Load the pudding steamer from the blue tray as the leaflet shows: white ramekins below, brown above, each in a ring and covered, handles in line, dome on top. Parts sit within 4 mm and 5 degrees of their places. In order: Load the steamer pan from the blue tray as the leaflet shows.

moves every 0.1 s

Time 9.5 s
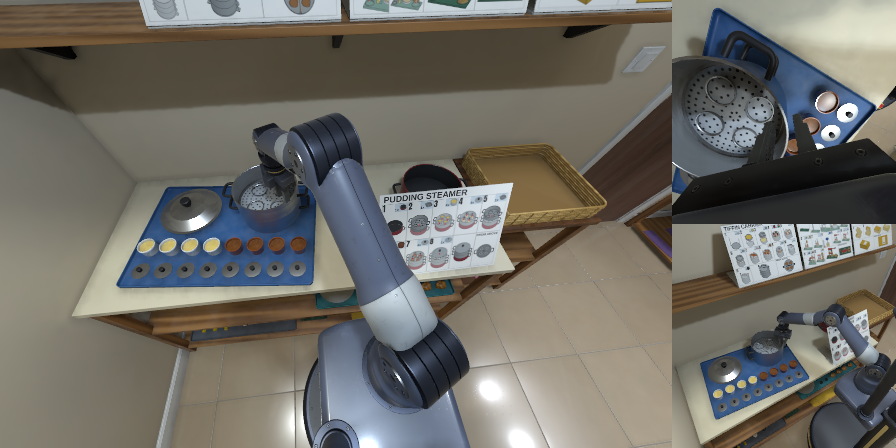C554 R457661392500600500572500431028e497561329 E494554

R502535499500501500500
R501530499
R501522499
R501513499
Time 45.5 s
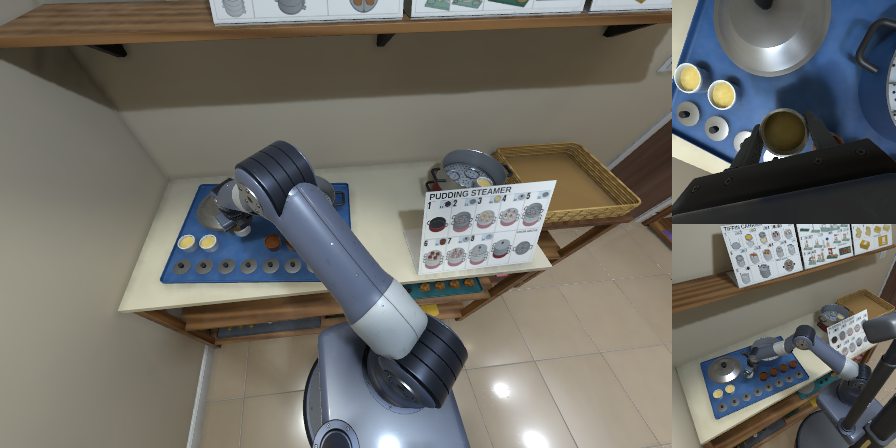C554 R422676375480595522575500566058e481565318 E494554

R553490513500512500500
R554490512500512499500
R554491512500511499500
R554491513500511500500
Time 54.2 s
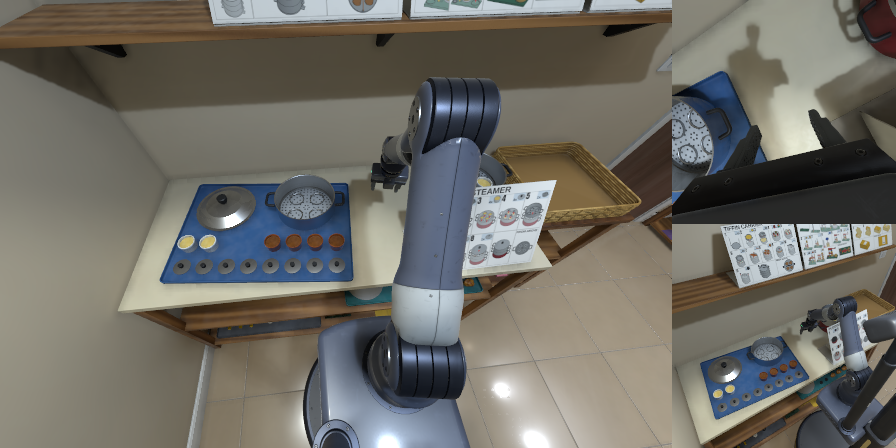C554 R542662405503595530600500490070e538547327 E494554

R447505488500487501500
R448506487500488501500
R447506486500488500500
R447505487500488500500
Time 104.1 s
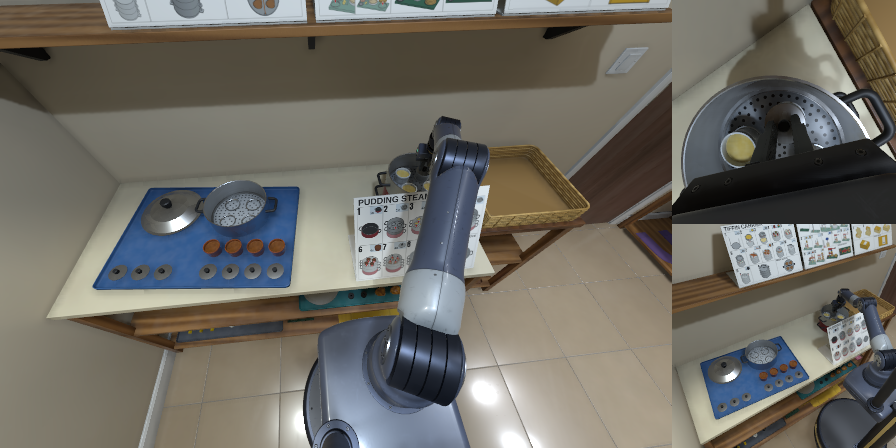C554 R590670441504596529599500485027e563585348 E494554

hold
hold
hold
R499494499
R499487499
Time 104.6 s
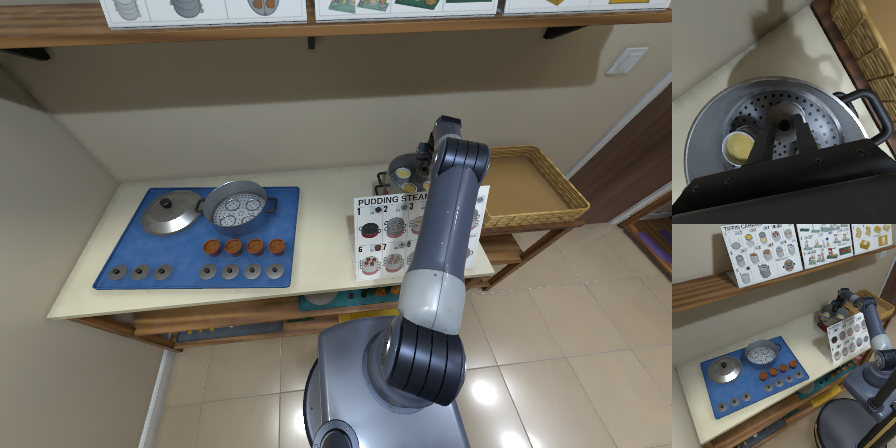C554 R590669441504596529599500484029e563584348 E494554

R499476499
R497468497500499500505
R489468494500497500500
R480472490500495500500
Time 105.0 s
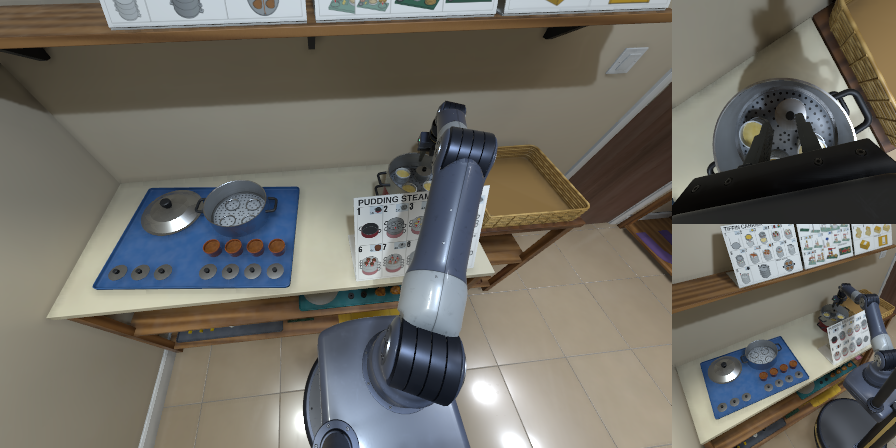C554 R587656439504596529599500488034e561577345 E494554

R468482485500494500500
R458490480500494500500
R451495477500493500500
R450496475500492500500
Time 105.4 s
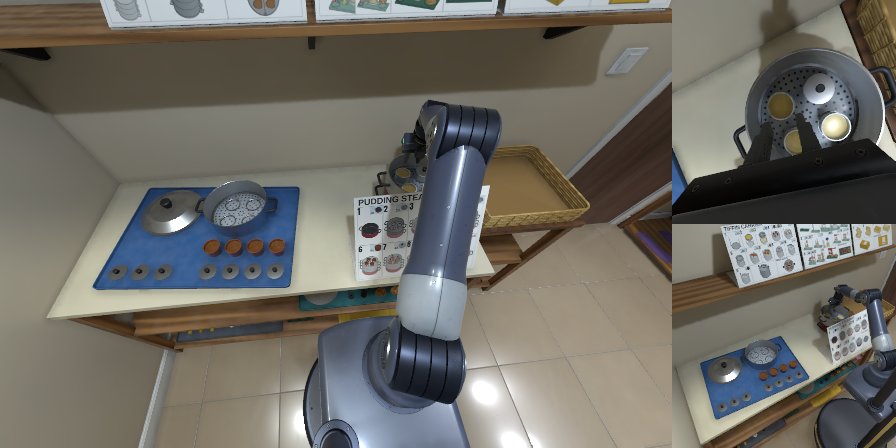C554 R568652431501595530600500498034e553562339 E494554

R449497475500492500500
R450497475499493500500
R450497476499493500500
R450497476500493501500
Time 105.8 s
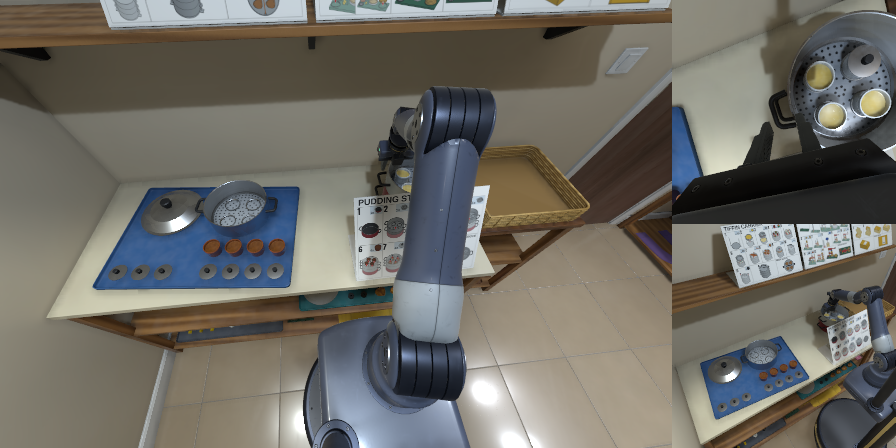C554 R546652421498596530600499509034e543552332 E494554

R449497475500492501500
R449497475500492500500
R449497475500493500500
R449498475499493500500
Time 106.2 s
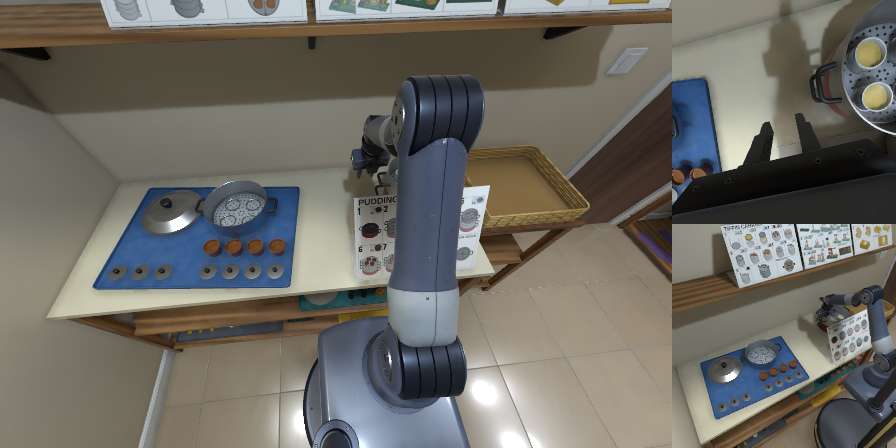C554 R524651410495595529598499520034e533545326 E494554

R450500476500492501500
R450503476500492501500
R451507476500493500500
R451510476500493500500
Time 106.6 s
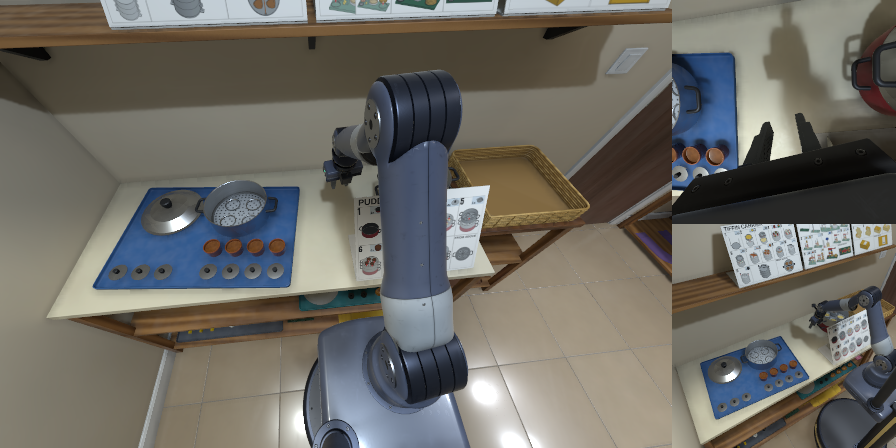C554 R502653400492595529595499531034e524543321 E494554

R451512476500493501500
R451513476499492501500
R452513476499492500500
R452513477500492500500
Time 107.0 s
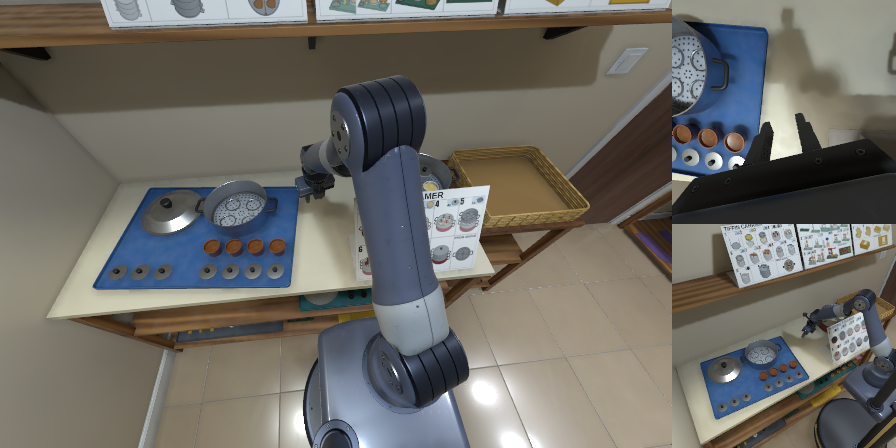C554 R480659390488596527591499541034e514544319 E494554

R452513476500493501500
R451513476500493501500
R452512477500492500500
R452513476500492500500
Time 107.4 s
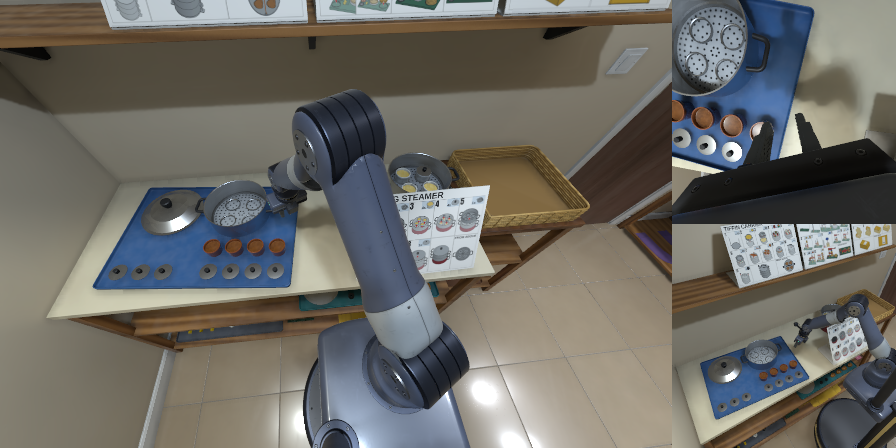C554 R459665380486596525586499551034e503547317 E494554

R451513476500493501500
R452513476500493501500
R452512477500492501500
R452512476500492501500
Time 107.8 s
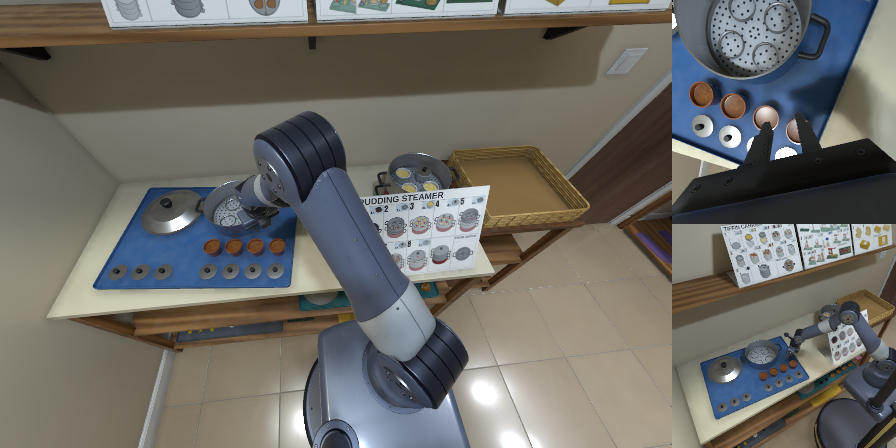C554 R437671370482596524579500561034e490553315 E494554

R452513476500493500500
R452513476500493500500
R452513476500492501500
R452513476500492501500
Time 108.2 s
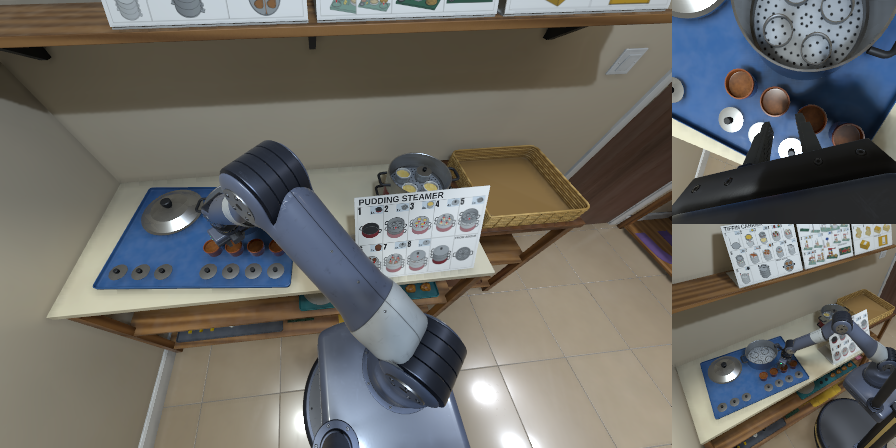C554 R416677360480596522572500569034e478561311 E494554

R453513476500493501500
R454512477500493501500
R459510480500493500500
R466508484500494500500
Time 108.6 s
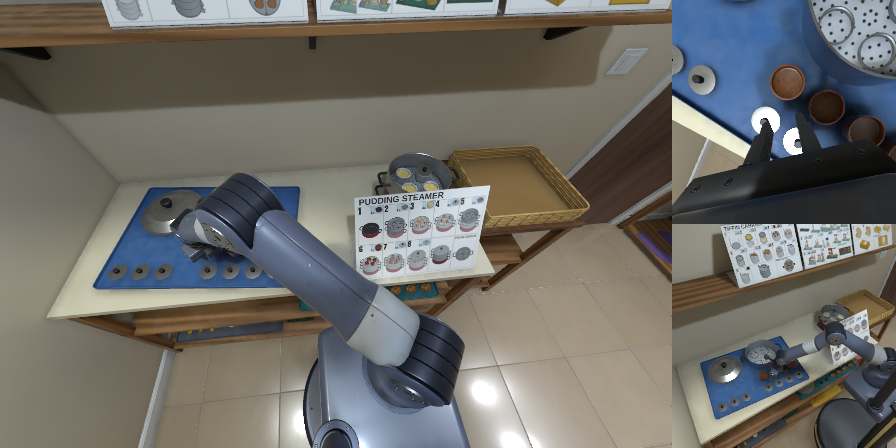C554 R397682351478596519565499576034e468572307 E494554

R478506489
R488503493500498501500
R494501496
hold
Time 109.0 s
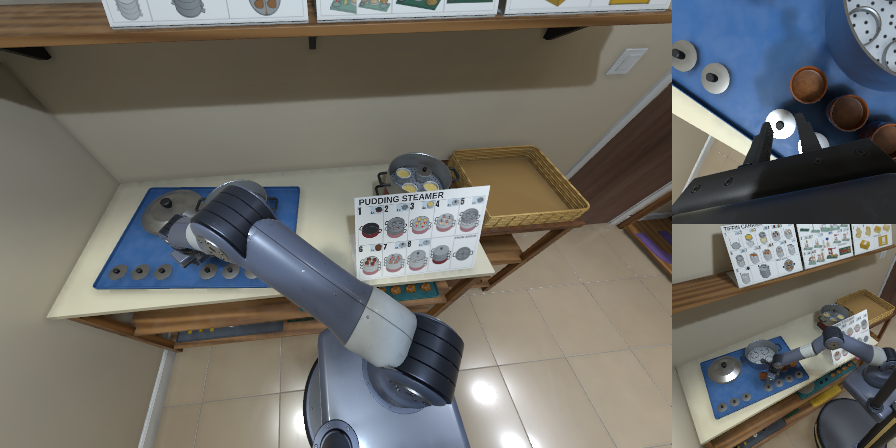C554 R391684348477596519563500578034e464576305 E494554

hold
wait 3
R502499500
R503499500
hold
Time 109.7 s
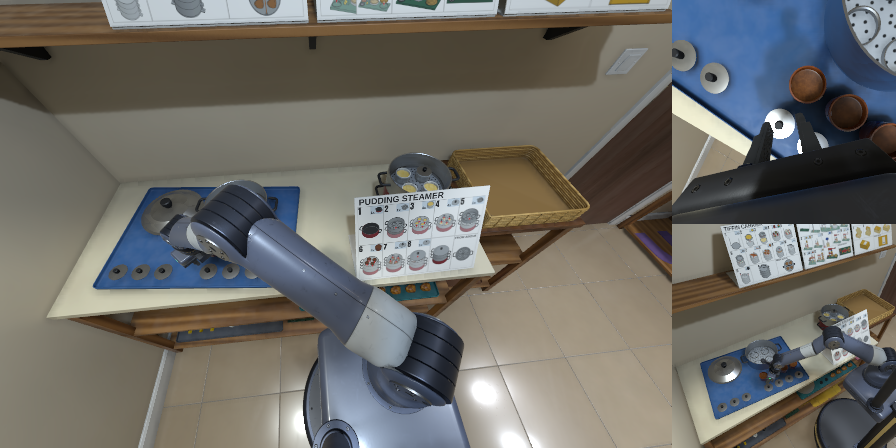C554 R392684348477596519563500578034e464576305 E494554

hold
hold
B500503500
B500512500
B500525500
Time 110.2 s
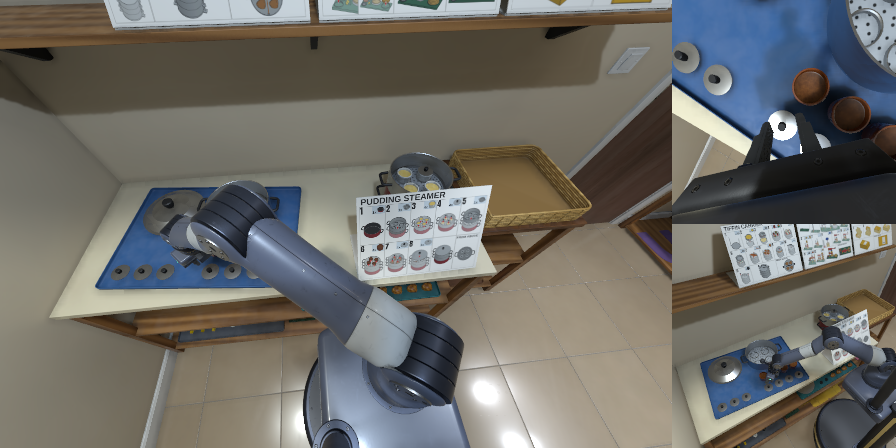C554 R391684348477595519563500578034e465576305 E494554

B500538500
B500549500
B500556500
R500499500 B500560501
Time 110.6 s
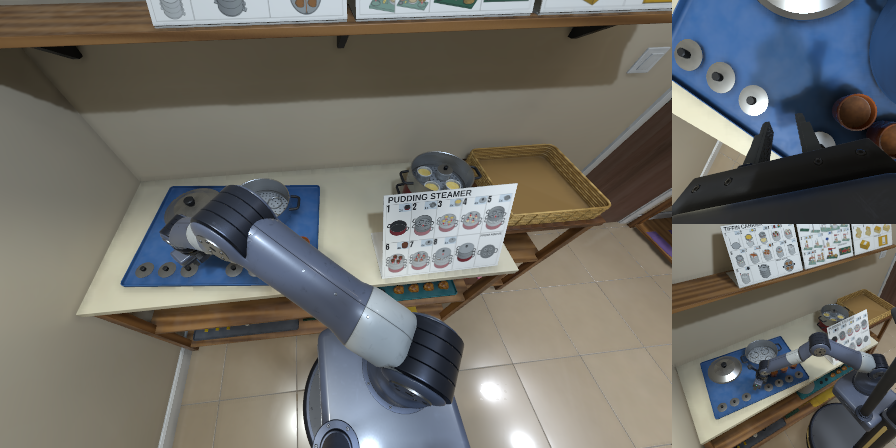C554 R392684348477596519563500578034e467576306 E494554

B500561501
B500560500
B500555500
B500548500
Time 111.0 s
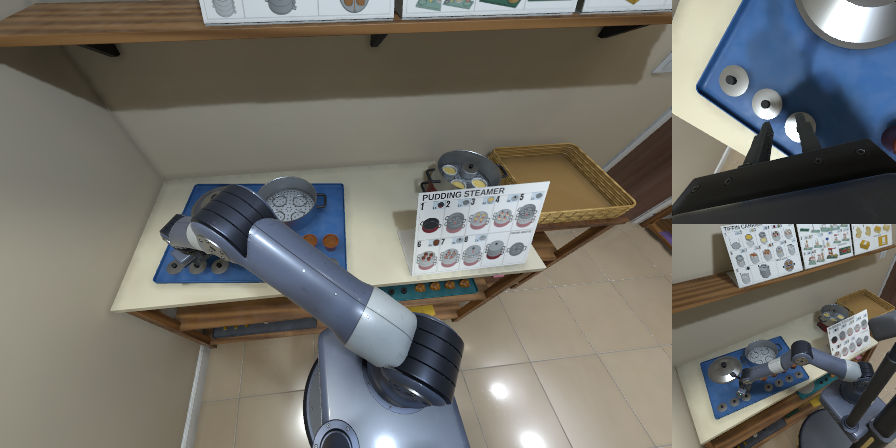C554 R392684348477596519563500578034e467576306 E494554

B500538500
B500527500
B500513500
hold
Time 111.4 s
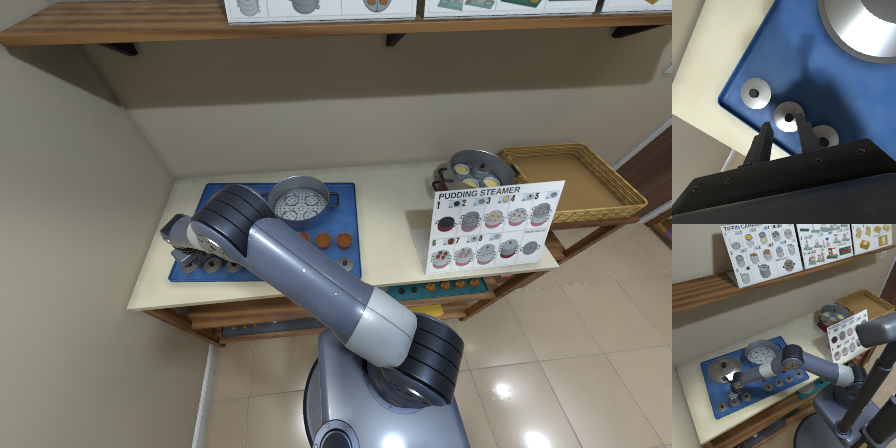C554 R392684349477596519563500578034e465576306 E494554

hold
hold
hold
R500503500
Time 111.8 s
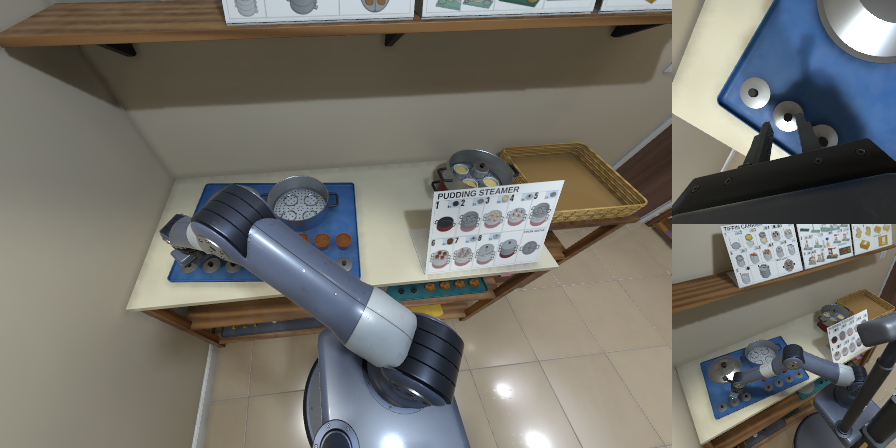C554 R392684348477595519563500578034e464576305 E494554

R501508501
R501516502
R500522502500501500500
R500524501
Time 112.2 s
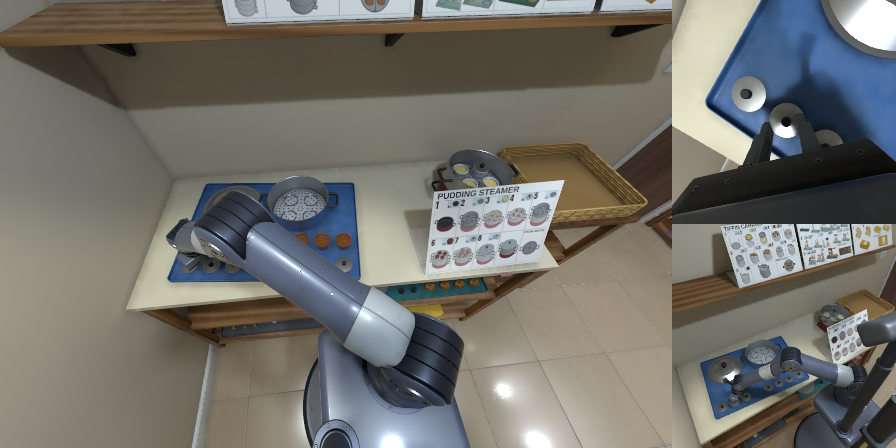C554 R391692349477596519563500578034e463581307 E494554

R501520500
R501513499
R501507499
hold
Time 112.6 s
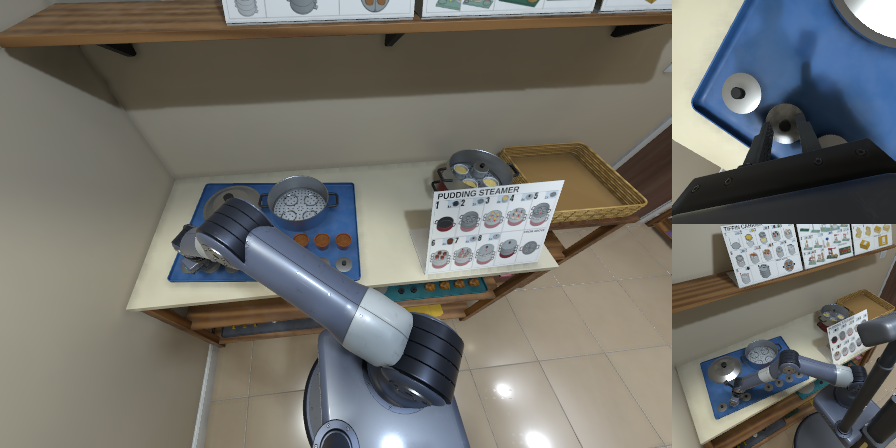C554 R391698349477596519563500577034e461586308 E494554

R501500500
R501499500500500500466
hold
hold
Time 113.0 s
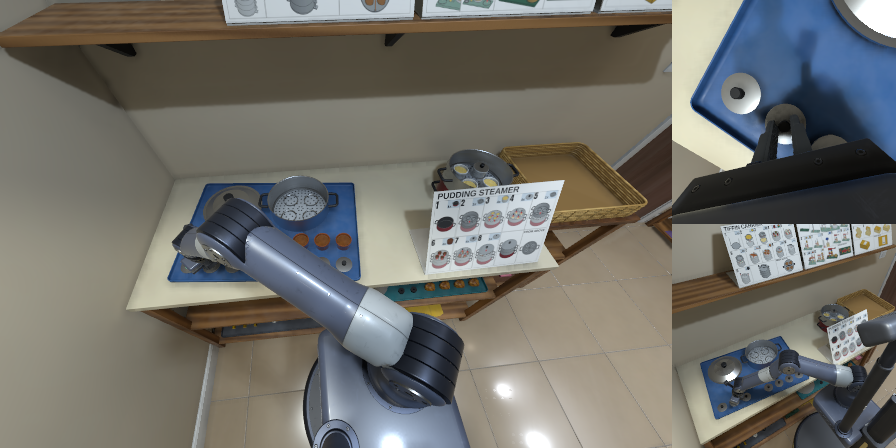C554 R391698349477596519563500577016e461586308 E494554

hold
hold
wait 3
R501494499
R501488499
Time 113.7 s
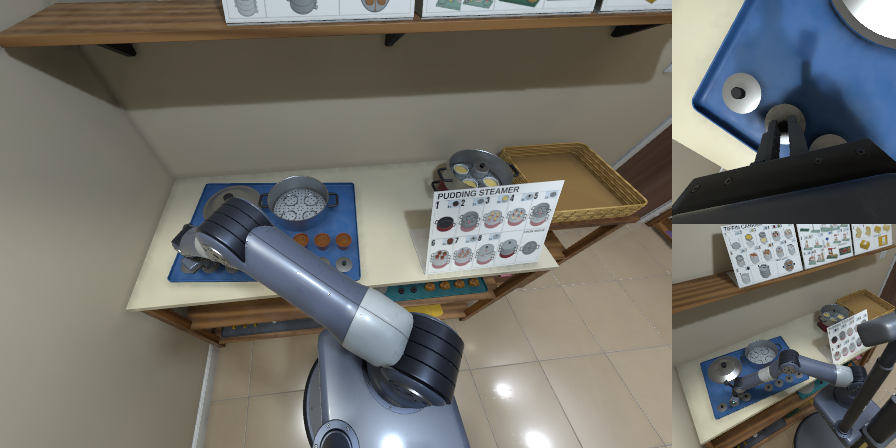C554 R392696349477596519563500577014e461585307 E494554

R501477500
R503468501500501500500
R509464502500503500500
R516466504500505500500
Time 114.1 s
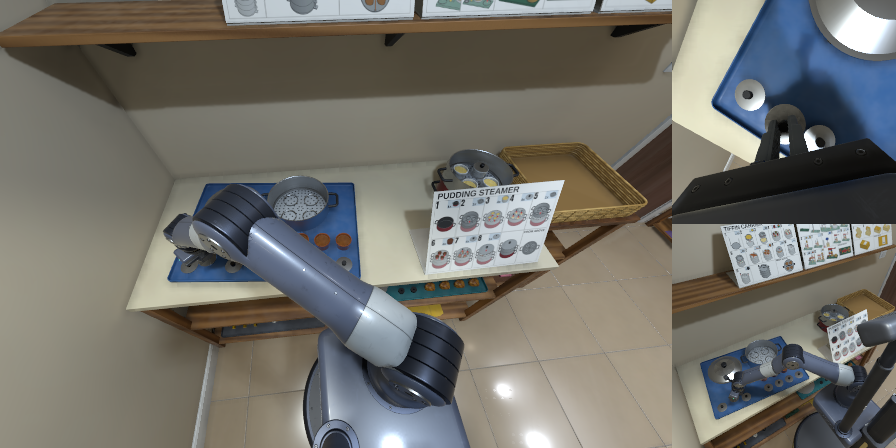C554 R394683350478595520565500576014e465577306 E494554

R529474509500507500500
R541483513500509500500
R549489515500509500500
R552491516500509500500
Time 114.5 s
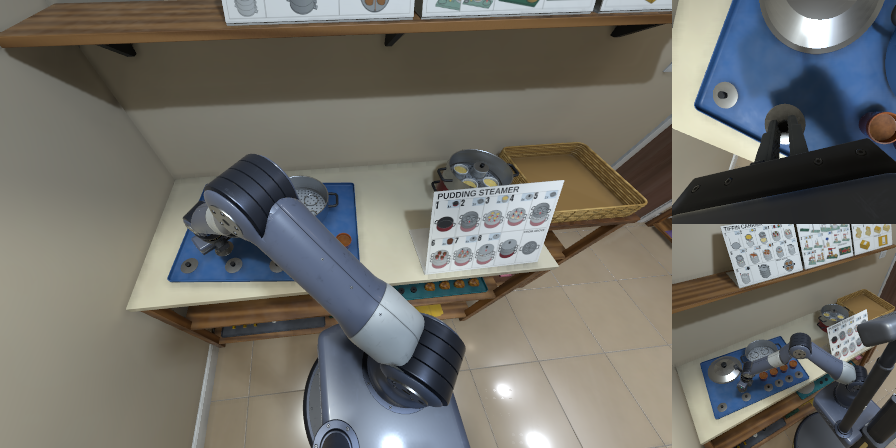C554 R412676356480595522574500567014e473564308 E494554

R553492516500510499500
R553492516500510499500
R552492516500509500500
R553492516500509500500
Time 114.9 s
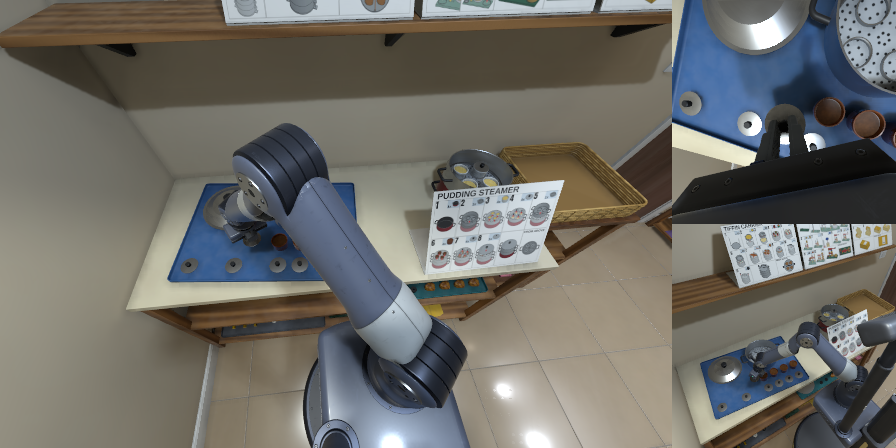C554 R434673363483595525583500555014e485555311 E494554

R554492516500510499500
R553492516500510499500
R552492515500510500500
R552492515500510500500
